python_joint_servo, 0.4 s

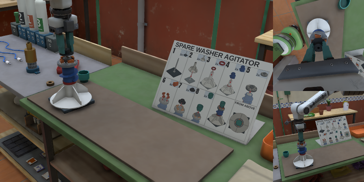R joints 22 91 -121 131 69 -67 -156, 661 202 239, 0 0 -100, 100 -1 0, 28. Torso joints 617. Base. Camera 39 -763 635, 64 62 -46, 69 -72 1
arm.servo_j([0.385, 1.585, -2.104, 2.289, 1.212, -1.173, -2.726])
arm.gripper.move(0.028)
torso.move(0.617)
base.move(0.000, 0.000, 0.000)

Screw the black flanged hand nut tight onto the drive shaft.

arm.servo_j([0.379, 1.558, -2.131, 2.267, 1.179, -1.164, -2.726])
arm.gripper.move(0.000)
